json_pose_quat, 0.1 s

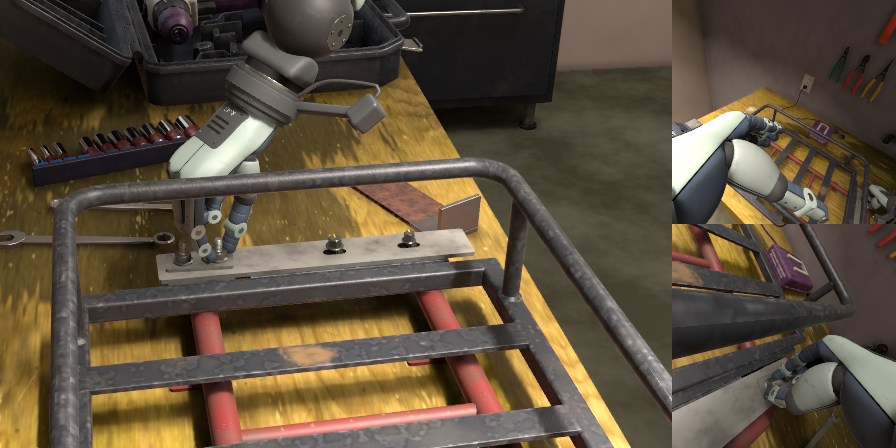R 670 -196 987, 0 0 -100, 100 3 0, 1, tips 11 30 105, 15 50 105, 6 37 59, -8 34 53. L 517 159 1351, 33 -78 -53, -86 -48 17, 81, tips 13 10 103, 18 -89 104, 3 -89 105, -11 -90 102. Camera 1046 505 1470, -50 -71 -50, -83 56 2
{"right": {"position": [0.670, -0.196, 0.987], "rotation": [0.001, 0.697, 0.717, -0.001], "gripper": 0.001, "thumb": [0.011, 0.030, 0.105], "index": [0.015, 0.050, 0.105], "middle": [0.006, 0.037, 0.059], "ring": [-0.008, 0.034, 0.053]}, "left": {"position": [0.517, 0.159, 1.351], "rotation": [0.309, 0.772, -0.408, 0.376], "gripper": 0.081, "thumb": [0.013, 0.010, 0.103], "index": [0.018, -0.089, 0.104], "middle": [0.003, -0.089, 0.105], "ring": [-0.011, -0.090, 0.102]}}

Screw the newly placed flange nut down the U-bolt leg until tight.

{"right": {"position": [0.670, -0.196, 0.986], "gripper": 0.000, "thumb": [0.013, 0.029, 0.105], "index": [0.013, 0.051, 0.105], "ring": [-0.008, 0.034, 0.052]}, "left": {"rotation": [0.308, 0.772, -0.409, 0.376]}}
